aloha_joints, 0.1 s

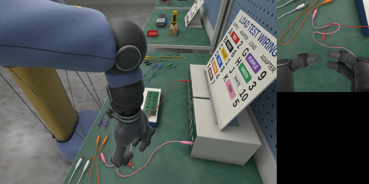R joints 98 79 -117 102 -71 -3 61, 597 -658 951, 0 0 -100, 62 78 0, 20, tips 0 -22 159, 15 20 160, -15 20 160. Torso joints 844. Base. Camera 640 -906 1416, -5 76 -65, 100 2 -5
[1.714, 1.380, -2.038, 1.787, -1.243, -0.050, 1.061, 0.13, 0.000, -0.022, 0.159, 0.015, 0.020, 0.160, -0.015, 0.020, 0.160, 0.844, 0.000, 0.000, 0.000]

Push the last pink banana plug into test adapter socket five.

[1.712, 1.403, -2.032, 1.829, -1.250, -0.065, 0.836, 0.13, 0.000, -0.022, 0.159, 0.015, 0.020, 0.160, -0.015, 0.020, 0.160, 0.844, 0.000, 0.000, 0.000]
